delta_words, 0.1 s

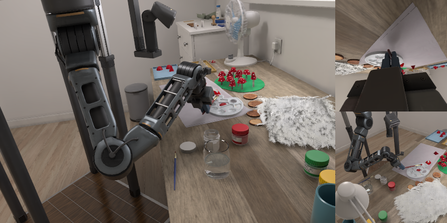R 102 427 909, 26 83 50, -89 1 45, 7. Camera 469, -5 42 91, 99 11 0

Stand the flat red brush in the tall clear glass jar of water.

R left 2 up 32 near 22 tipnear 3 ccw 1 tipleft 1 close 7
